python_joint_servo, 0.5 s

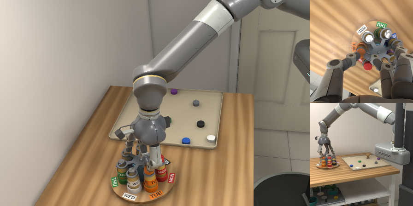R joints -28 56 -7 69 -7 57 72, 711 302 125, 10 6 -99, 39 -92 -2, 8, tips 0 -14 176, 30 95 176, 0 17 178, -30 107 171. Torso joints 882. Camera 649 1055 864, 3 -82 -57, -100 2 -8
arm.servo_j([-0.495, 0.979, -0.116, 1.204, -0.120, 0.996, 1.252])
arm.gripper.move(0.008)
arm.move_thumb(0.000, -0.014, 0.176)
arm.move_index(0.030, 0.095, 0.176)
arm.move_middle(0.000, 0.017, 0.178)
arm.move_ring(-0.030, 0.107, 0.171)
torso.move(0.882)

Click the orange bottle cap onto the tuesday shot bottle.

arm.servo_j([-0.499, 0.949, -0.122, 1.219, -0.129, 1.021, 1.244])
arm.gripper.move(0.045)
arm.move_thumb(0.000, -0.034, 0.176)
arm.move_index(0.030, 0.124, 0.158)
arm.move_middle(0.000, 0.032, 0.178)
arm.move_ring(-0.030, 0.120, 0.161)
